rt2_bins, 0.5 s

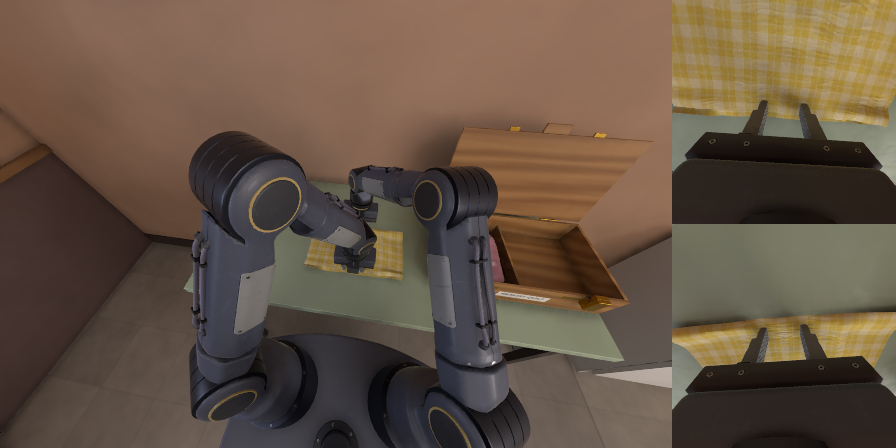R 528 9 14, -5 0 -100, 0 -100 0, 46. L 380 8 15, 16 0 -99, -1 -100 0, 45. Base. Camera 46 11 651, 61 9 -78, 15 -99 0

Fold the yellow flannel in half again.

0 128 125 128 128 128 128 177 128 126 128 128 128 127 173 128 128 128
